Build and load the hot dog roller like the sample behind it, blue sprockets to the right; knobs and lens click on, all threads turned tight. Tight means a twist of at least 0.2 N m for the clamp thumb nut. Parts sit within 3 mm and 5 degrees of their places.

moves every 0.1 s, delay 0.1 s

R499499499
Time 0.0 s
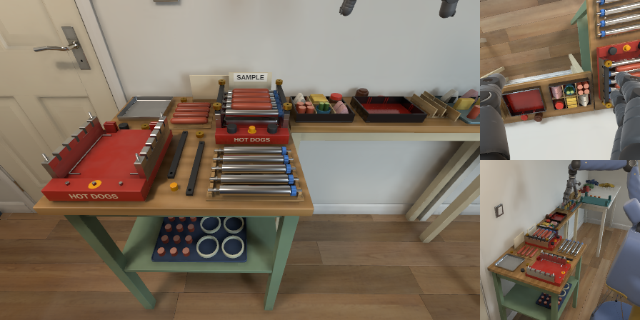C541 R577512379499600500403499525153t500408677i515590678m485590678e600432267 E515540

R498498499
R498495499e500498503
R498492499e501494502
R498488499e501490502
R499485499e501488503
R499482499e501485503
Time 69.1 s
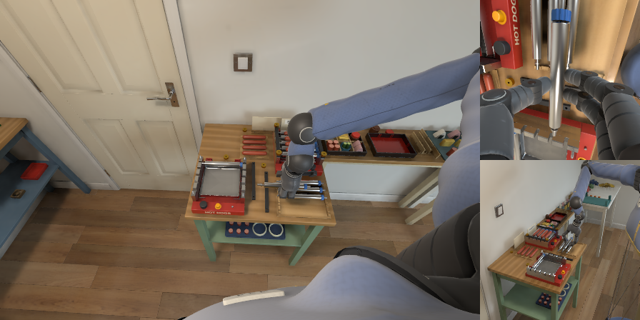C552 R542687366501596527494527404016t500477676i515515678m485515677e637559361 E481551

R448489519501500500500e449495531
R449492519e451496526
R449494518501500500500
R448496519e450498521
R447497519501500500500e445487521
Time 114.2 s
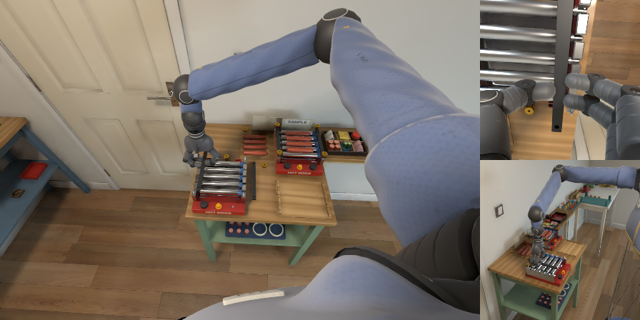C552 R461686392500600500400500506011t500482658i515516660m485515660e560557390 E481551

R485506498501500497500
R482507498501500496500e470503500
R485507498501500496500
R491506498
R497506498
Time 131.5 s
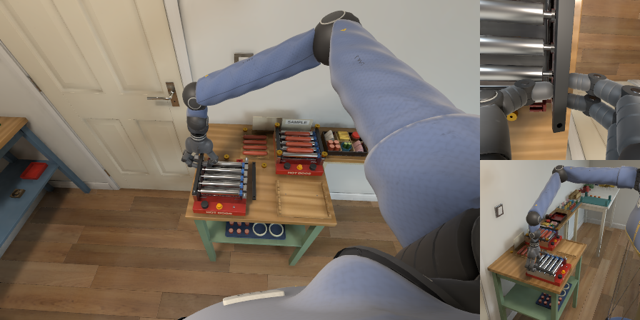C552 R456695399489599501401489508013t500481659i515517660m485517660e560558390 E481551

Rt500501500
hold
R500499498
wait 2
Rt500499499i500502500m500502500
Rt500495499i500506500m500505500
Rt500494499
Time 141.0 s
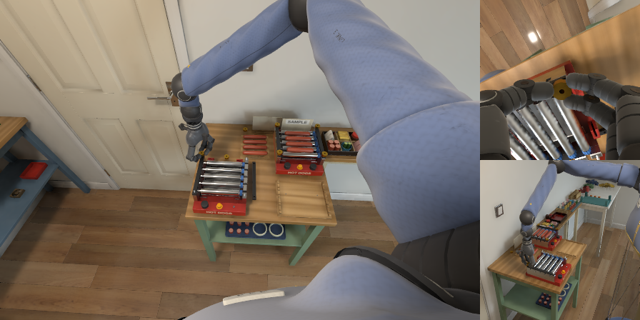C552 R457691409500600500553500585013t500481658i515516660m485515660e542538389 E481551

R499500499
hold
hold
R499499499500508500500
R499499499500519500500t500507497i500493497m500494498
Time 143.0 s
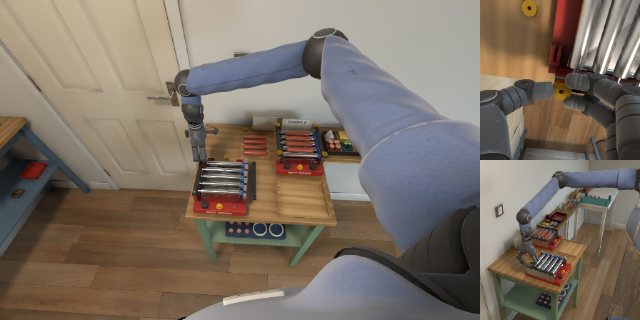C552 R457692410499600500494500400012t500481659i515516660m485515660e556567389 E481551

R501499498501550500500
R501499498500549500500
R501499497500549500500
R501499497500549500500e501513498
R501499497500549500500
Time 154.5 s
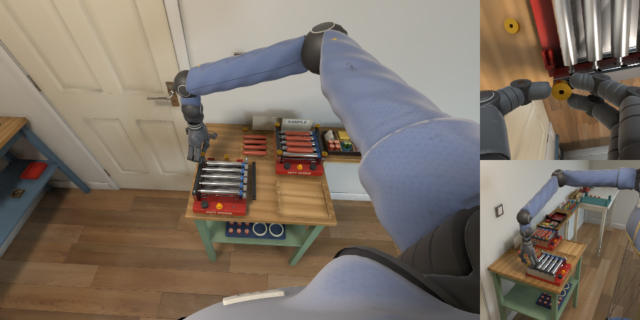C552 R457692410500600500477500403022t500477659i515521660m485521660e555564390 E481551

R499499499500449500500e491483501
R499499499500449500500
R499498499500449500500
R499498497500449500500
R499498497500449500500e489482500
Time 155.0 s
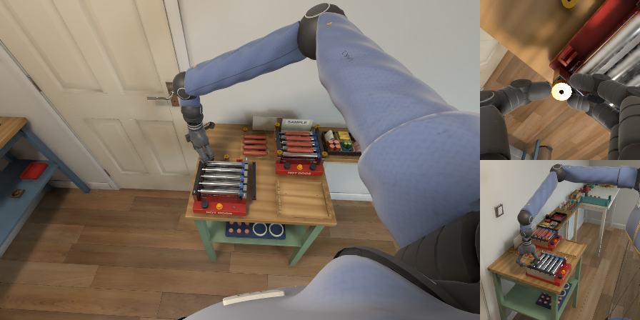C552 R457692410500600500565500424022t500477659i515521660m485521660e550555390 E481551

R499499497500448500500
R499498498500447500500
R500499498500447500500
R500498498500446500500e485480498
R500498498500446500500
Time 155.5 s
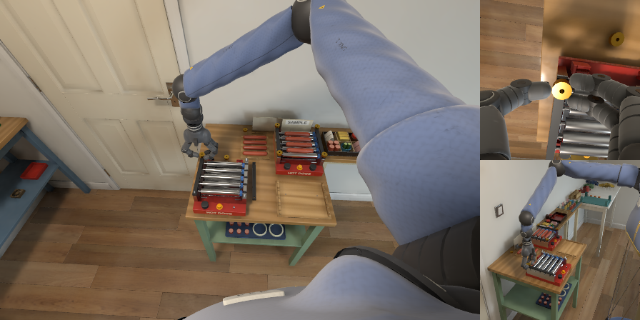C552 R457693409500600500599500511022t500477659i515521660m485521660e545545390 E481551

R500498498499447499500
R501499498500447499500e482482496
R500498498500446500500
R500498498499454500500
R500498499499473500500
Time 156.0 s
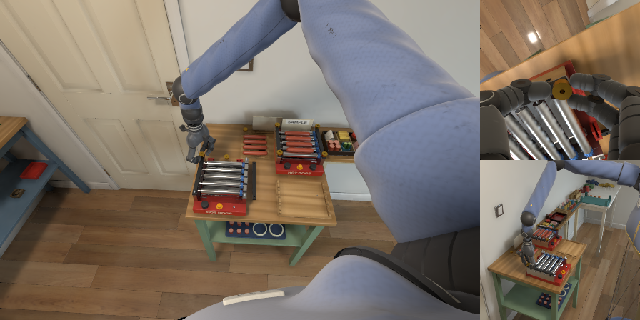C552 R457692409500600500547500589022t500477659i515522660m485521660e536532388 E481551

R500499499500491500500
hold
hold
R500499499500496500500t500505500i500495500m500495500e501505501
Re502505501
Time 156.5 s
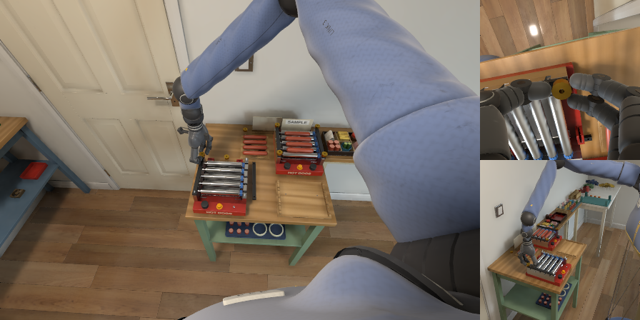C552 R458692409500600500532500595022t500477659i515522660m485521660e534530387 E481551

R500498499500516500500t500505500i500495500m500495500
R499498499500539500500t500498500i500500499m500495500
R499499499501551500500t500501498i500498498m500499499
R499499499501554500500t500505497i500496498m500497498
R498499499500553500500t500509496i500494498m500496497
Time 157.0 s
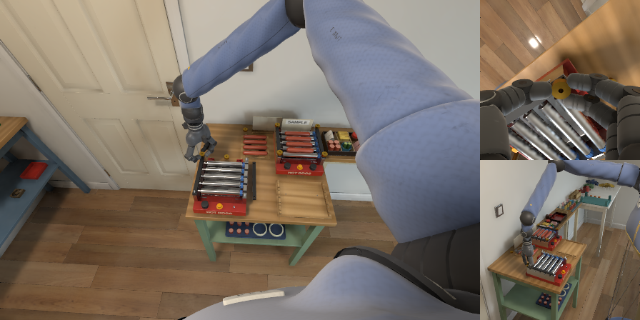C552 R458692409500600500576500566016t500479659i515518660m485516660e539536389 E481551

R498499499500554500500t500508496
R499499499501554500500t500508496i500494498m500495498
R499499499501553500500
R499498500500553500500i500493498m500495498e508520501
R499498500500552500500
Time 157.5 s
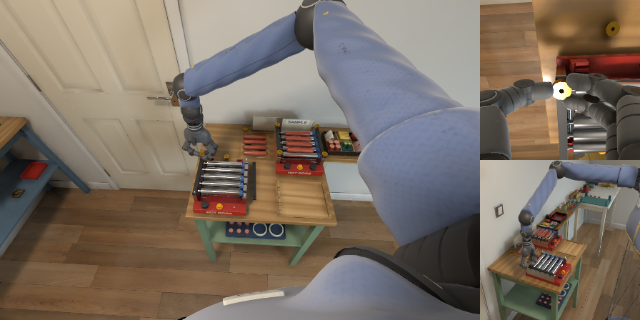C552 R457692409500600500596500473013t500481658i515517660m485515659e547549390 E481551

R499499500501551500500
R500499499501551500500
R500499499500551500500
R500498500500551500500e507519499
R500499499501551500500
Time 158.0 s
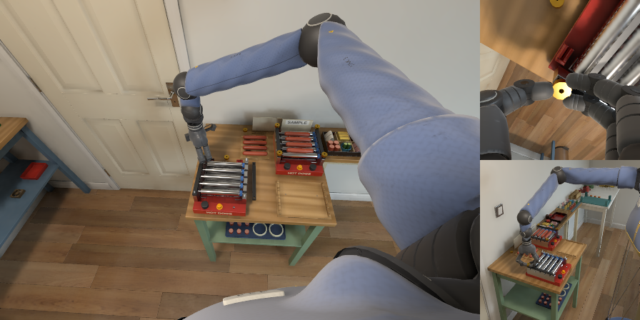C552 R457693410500600500543500410013t500481659i515516660m485515660e552560390 E481551

R500498499501551500500
R501499499500552500500e506518498
R501499499500551500500
R501499499500550500500
R500498498501551500500
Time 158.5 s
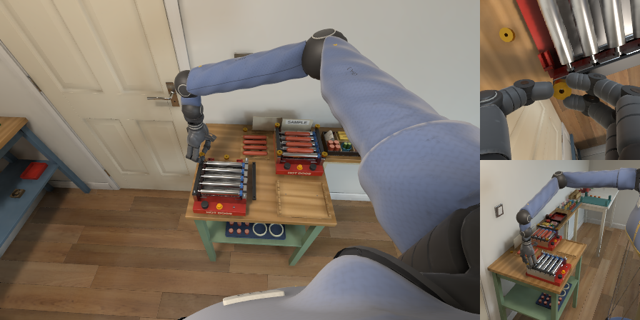C552 R457692410500600500452500412013t500481659i515517660m485515660e556568389 E481551

R501498498501551499500e501515498
R500499498500550500500
R500499498500550500500
R500498498500550500500
R500499498501549500500e502514497
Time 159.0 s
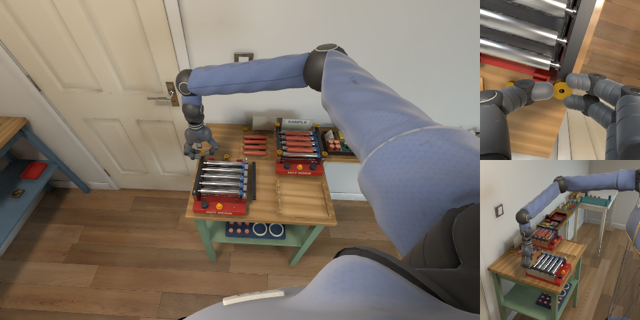C552 R458692410500600500400500495013t500481659i515517660m485515660e559576388 E481551

R500498498501549500500
R500498498500548499500
R499499497500549500500
R499499498501550500500e501512497
R499498498500549500500
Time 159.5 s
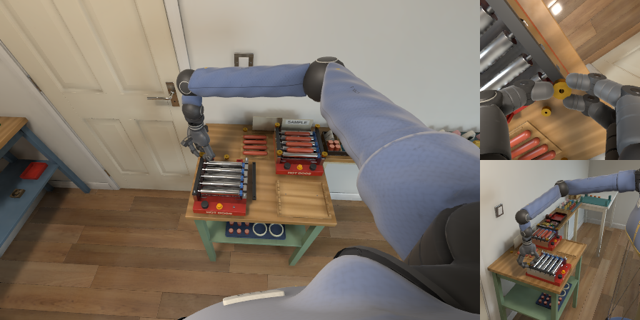C552 R458692409500600500434500575013t500481658i515517660m485515660e560584386 E481551

R499498498500543500500
R499499498500525499500
hold
R500498499500501500500t500506497i500495498m500496499
Rt500505497m500497499
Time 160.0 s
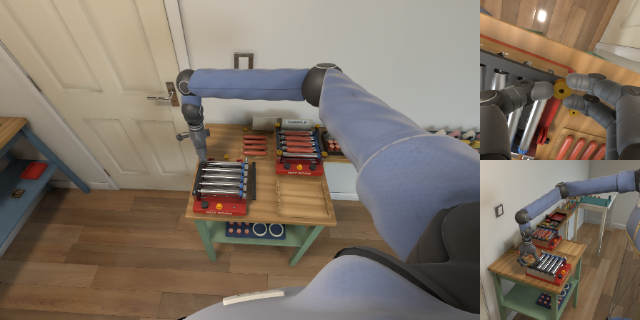C552 R458692409500600500478500597013t500481659i515517660m485515660e560588385 E481551

R500499499500501500500t500503498i500497498m500498499e499497501
R499499498500505500500t500501500i500499500m500499500e498493502
R499498498500502500500t500499500i500501500m500501500e498493502
R500498499500481500500t500498500i500502500m500502500e498493502
R500499499500461500500t500497500i500503500m500504500
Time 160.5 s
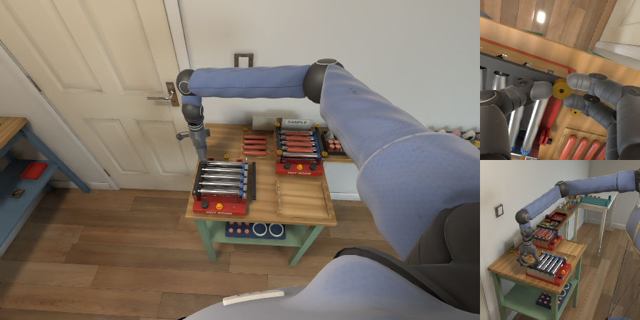C552 R458692409500600500481500598015t500480659i515518661m485516660e560585386 E481551

R500499499500453500500
R500499499500451500500i500502500e497488503
R499498500500451500500t500500499m500501499
R499498500500451500500
R500498499500451500500m500501500e498488502
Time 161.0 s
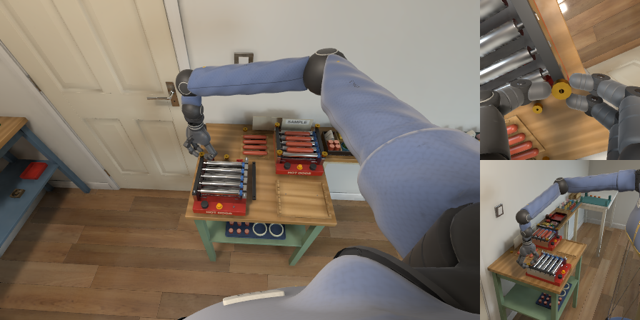C552 R458692409500600500411500546021t500477659i515521661m485519660e559579387 E481551

R500498500500450500500
R499499499500450500500
R499499499500449500500m500501500e493485503
R499497500500449500500
R499498500500449500500
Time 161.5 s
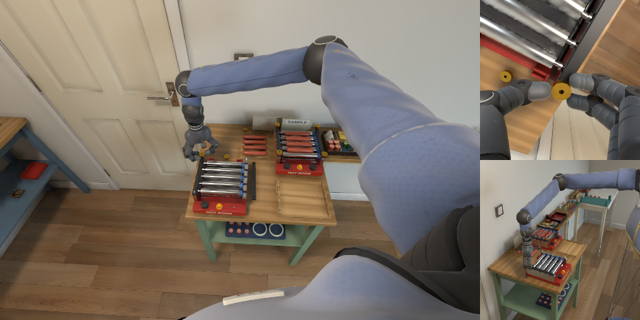C552 R458692410500600500406500465021t500477658i515521661m485520660e557572389 E481551

R499499499500450500500
R499499499500449499500e490483502
R498498499500449500500
R498498498499448500500
R499498498500449500500e492485501
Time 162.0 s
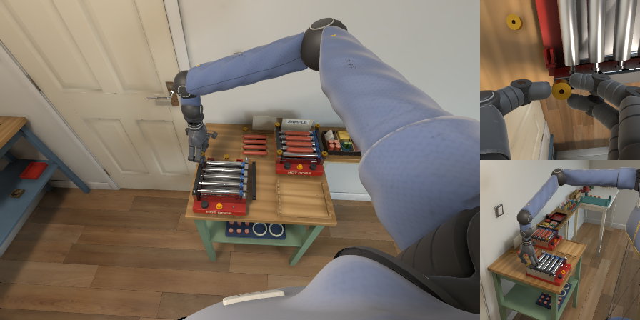C552 R457692410500600500482500402021t500477658i515521661m485521660e554562390 E481551

R498498499500449500500
R499498499500449500500e489483501
R499499498500449500500
R499498498500449500500e489482500
R499498497500449500500
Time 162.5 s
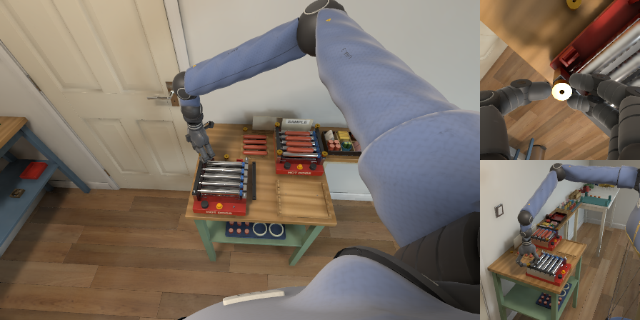C552 R457692410500600500569500428021t500477658i515521661m485521660e550553390 E481551

R500498497500448500500
R500499498500448500500e484480498
R500499498500447500500
R500498498500447500500
R500498498500447500500
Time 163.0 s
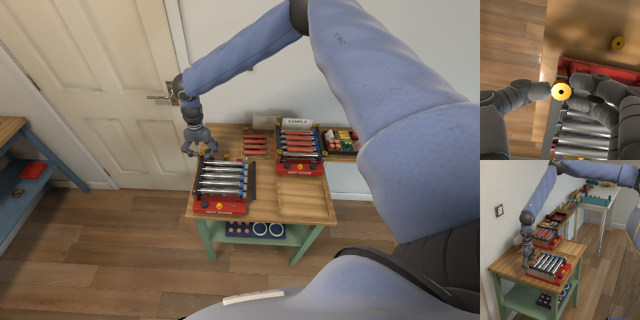C552 R457691409500600500599500516022t500477658i515521661m485521660e543540389 E481551

R500499498499446500500
R500498498500447500500
R500498498500447500500e479480495
R500498499500458500500
R500498499500479500500
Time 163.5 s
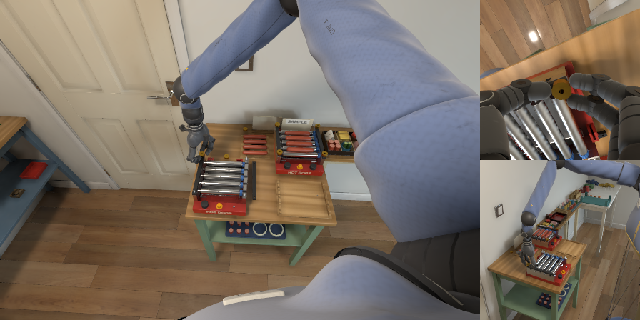C552 R457692409500600500542500591022t500477658i515521661m485521660e534530387 E481551

hold
hold
hold
R499499498500496499500t500505500i500494499m500495500e500506501
Rt500500501e503509502
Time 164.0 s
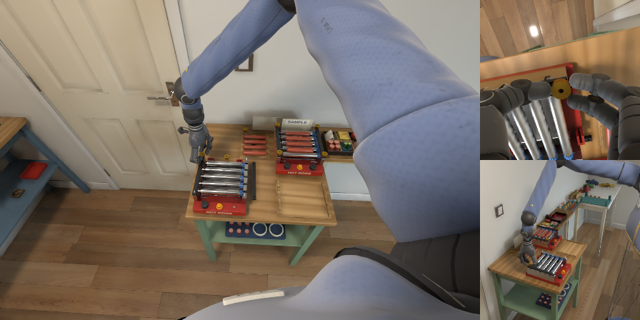C552 R458692409500600500532500595021t500477658i515521661m485521660e532528387 E481551

R500499498500516500500
R499499499500539500500i500500499m500495500
R499499499501551500500t500502499i500499499m500499499
R499499499501554500500t500505497i500497498m500498498
R499498498501554500500t500508496i500494498m500495497e512522503
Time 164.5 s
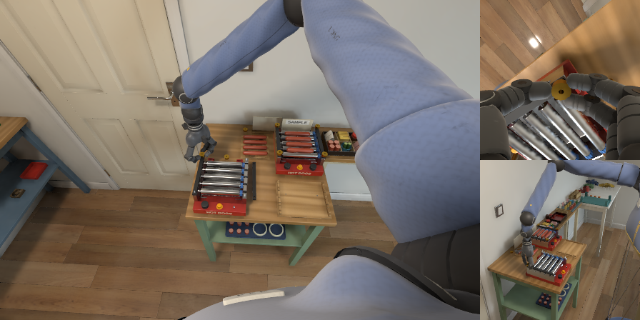C552 R457692409500600500575500566017t500478659i515518660m485516660e538535388 E481551

R499498499500553500500i500494497
R499498499500553500500t500508497i500494498m500494498
R499498499501554500500i500493498
R499498499501554500500
R499498500500554500500i500493497
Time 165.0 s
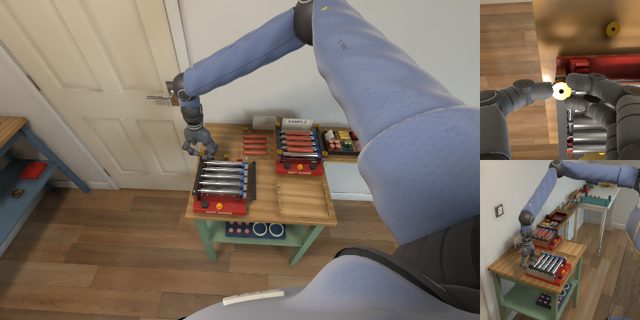C552 R457691409500600500596500473013t500480658i515516660m485515660e546546390 E481551

R499498500500552500500e508521500
R500499500501552500500
R500499499501551500500
R500498499500551500500
R500498500500551500500e505518499
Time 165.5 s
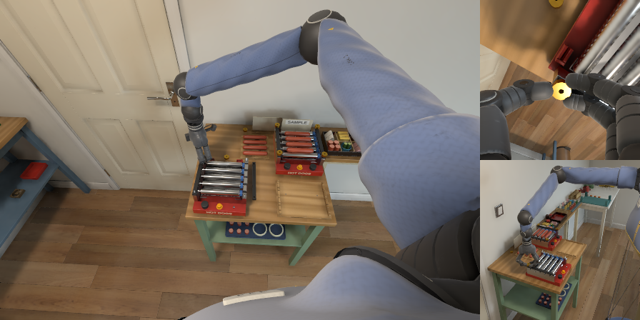C552 R457692410500600500533500406013t500480659i515516660m485515660e552558390 E481551

R500498500500550499500
R500498499500550499500
R500498499501551500500
R501498499501551500500e506517498
R501498499500551500500
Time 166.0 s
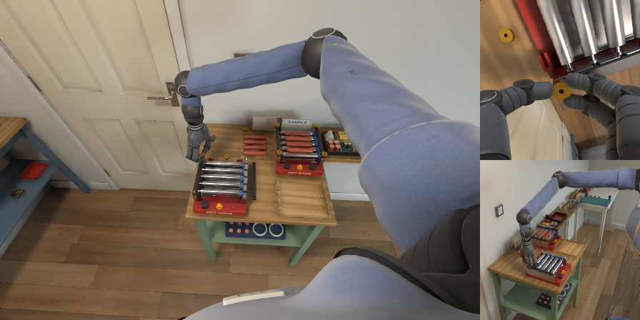C552 R458692410500600500444500417013t500480659i515516660m485515660e556567389 E481551

R500499499500551500500
R500498499501551500500e502515498
R501498498501551499500
R500498498500551500500
R500498498500550500500
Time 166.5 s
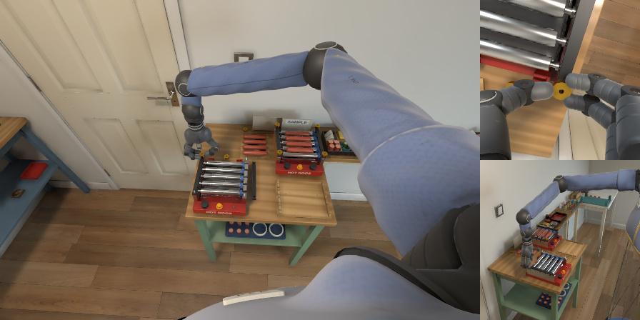C552 R458692410500600500400500497013t500480659i515516660m485515660e558575388 E481551

R500498498500549500500
R500498498500549500500e501513497
R500498498500549500500
R500498498501548500500
R499499498501549499500e499512497
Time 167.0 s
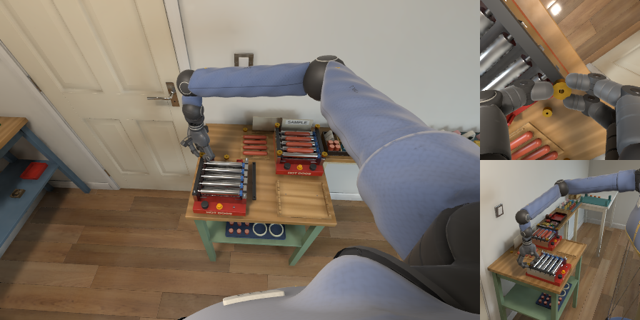C552 R458693409500600500429500571013t500480659i515516660m485515660e560583386 E481551

R500498498500539500500
R500498498500521500500
hold
hold
R500498498500504500500t500506497i500494497m500496498e498493502
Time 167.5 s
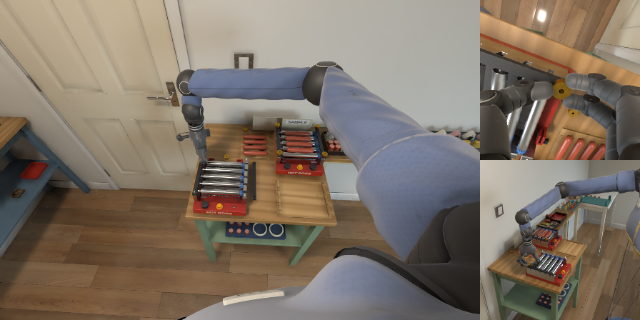C552 R458692409500600500477500597013t500480659i515516660m485515660e560587385 E481551

R499498498t500502499i500498499m500498499e497485504
R500498499500485500500t500499500i500501500m500501500e497484504
R500498499500464500500t500498500i500502500m500502500
R500498499500454500500t500497500i500503500m500504500e497486503
R500499499499451500500t500497500
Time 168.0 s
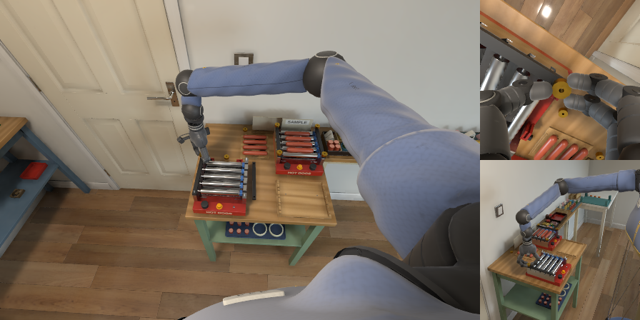C552 R458692409500600500457500590016t500479659i515518660m485516660e559580387 E481551

R500499499499450500500
R500499499500450500500t500499500
R499499499500449500500i500500499e497486502
R499498500500449500500t500501500m500501500
R499498500500449500500i500501500
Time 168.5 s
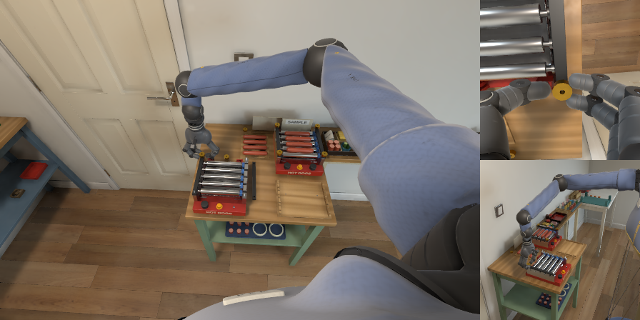C552 R458693409500600500402500521022t500476659i515520660m485520660e558573388 E481551

R499498500500450500500m500501500e495485502
R499498500500449500500m500501500
R499498499499449500500e491484502
R499499499499449500500
R498498499500451500500
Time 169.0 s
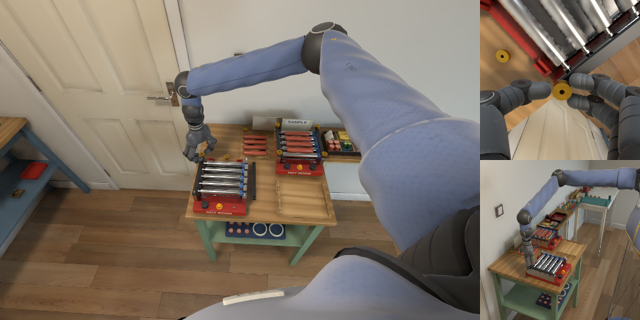C552 R458693410500600500432500426022t500477659i515521660m485521660e555564390 E481551

R499498499500455500500
R499498498500455500500
R499499499500453500500
R498499498500451500500
R498498498500450500500
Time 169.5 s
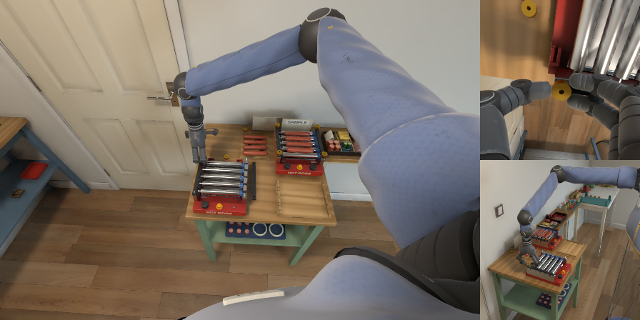C552 R457693410500600500503500400022t500477659i515521660m485521660e551557390 E481551

R499498498500449500500
R500499498500449500500e489481500
R499498498500448500500
R499498498500447500500
R499499497499446500500
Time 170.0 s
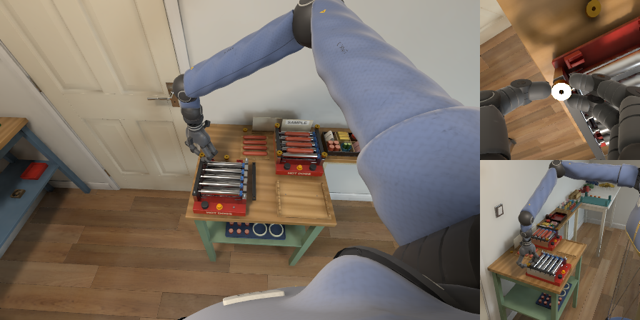C552 R457693410500600500588500453022t500477659i515521660m485521660e546547390 E481551

R500498498500447500500e484480497
R500498498500447500500
R500498498500447500500
R499497498499447500500
R500499498499447500500
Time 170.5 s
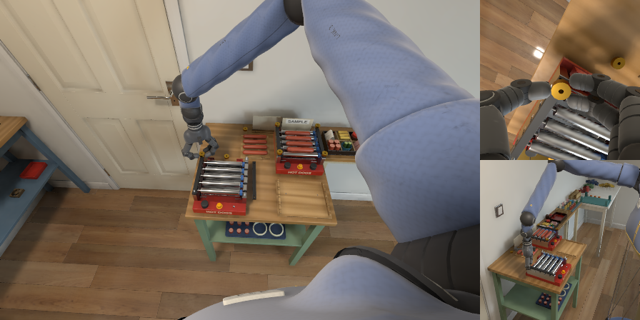C552 R457691409500600500588500548022t500477659i515521660m485521660e538534388 E481551

R500499499500447500500e480482495
R501499498500452500500
R500498499500471500500
hold
hold
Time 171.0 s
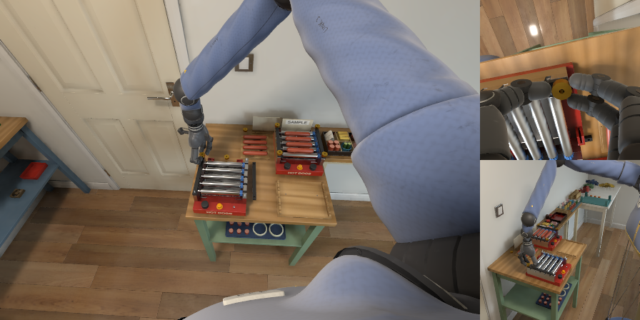C552 R458693409500600500532500595022t500477659i515521660m485521660e530526386 E481551

hold
R500498498500496500500t500505500i500495500m500495500e504507502
Re511514504
R499499498500516500500t500505500i500495500m500495500e531539510
R499499499500539500500t500499499i500501500m500495500e538551511
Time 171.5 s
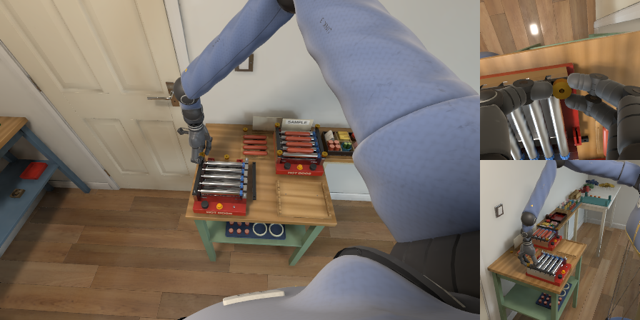C552 R458692409500600500528500596016t500480659i515519660m485518660e532527387 E481551

R501499500500552500500t500500499i500498499m500498499
R499499499501554500500t500503497i500496498m500496498
R497499498501553500500t500508496i500494497m500496497
R498499499500552500500t500509495i500494497m500496497
R499498500500551500500t500508496i500493497m500495497
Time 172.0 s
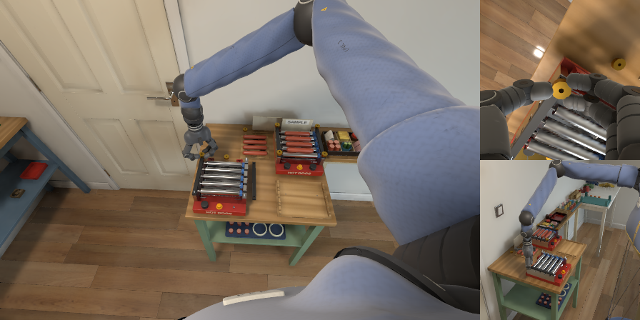C552 R457692409500600500591500541014t500480658i515517660m485515660e546546390 E481551

R499498500500552499500
R499498500501552499500m500495498
R499498500501552500500e508519499
R500498500501550500500
R500498500500547500500e501511500
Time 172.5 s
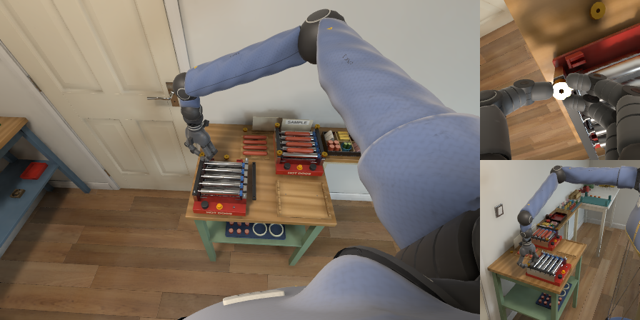C552 R457693409500600500581500442013t500481658i515517660m485515660e551558390 E481551

R500498500500544500500
R500498499501545500500e505513499
R501498500501548500500
R501498499500542500500
R500498499500522500500
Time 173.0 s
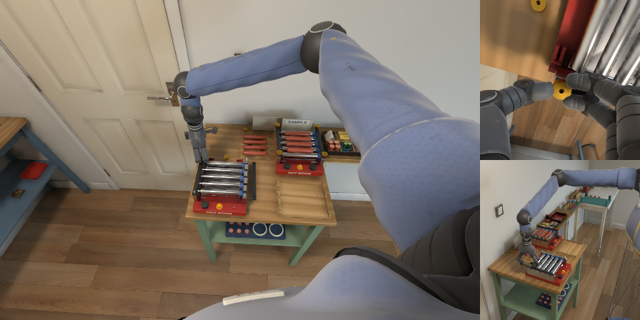C552 R457693410500600500510500400013t500481658i515517660m485515660e554564390 E481551

R500498499500506500500
hold
hold
R499498499500506500500t500509495i500492496m500493496
R499498499500513500500t500514492i500488494m500489494
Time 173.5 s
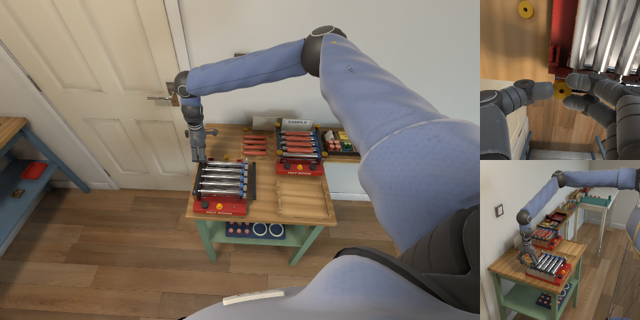C552 R457692410500600500498500400013t500481658i515517660m485515660e555566389 E481551

R499498499500520500500t500515491i500487493m500488493
R499498499501525500500t500515492i500487494m500488494e501508499
R499498499501527500500
R499498498500527500500t500513493m500489494e499499500
R499498498500527500500t500515492i500486494m500488494e496492501
